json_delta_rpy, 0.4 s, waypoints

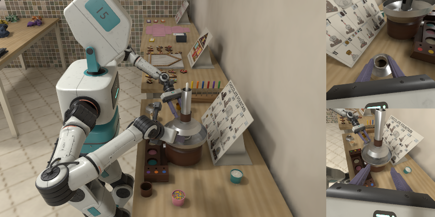R 389 -184 256, 38 66 -64, 86 -50 0, 77. L 469 276 56, 39 -65 -65, -86 -52 0, 53. Base. Camera 336 -1056 910, 1 86 -51, 100 -2 0

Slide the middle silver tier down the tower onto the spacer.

{"right": {"position": {"x": -0.3, "y": -0.2, "z": 0.1}}, "left": {"position": {"x": -4.2, "y": -41.0, "z": 146.9}, "rotation": {"roll": 0.2, "pitch": -0.2, "yaw": -2.7}, "grip": 0.34}, "base": {"forward": -0.1, "left": 0.0, "turn_left": 0.0}}
